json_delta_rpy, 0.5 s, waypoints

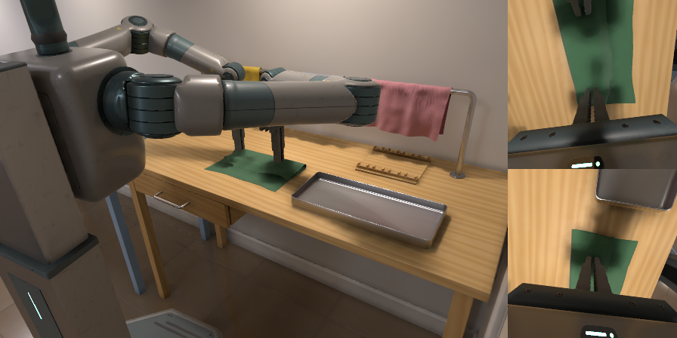R 555 -250 851, 0 0 -100, -99 13 0, 7. L 583 -81 851, 0 0 -100, -99 13 0, 7. Base. Camera -428 -751 1419, 75 46 -48, 48 -87 -8

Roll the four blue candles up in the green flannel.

{"right": {"position": {"x": 3.9, "y": 12.9, "z": -0.7}, "rotation": {"roll": 2.3, "pitch": -0.3, "yaw": 0.0}, "grip": 0.36}, "left": {"position": {"x": 0.9, "y": 0.1, "z": -0.6}, "rotation": {"roll": -2.2, "pitch": 0.1, "yaw": 0.0}, "grip": 0.36}}
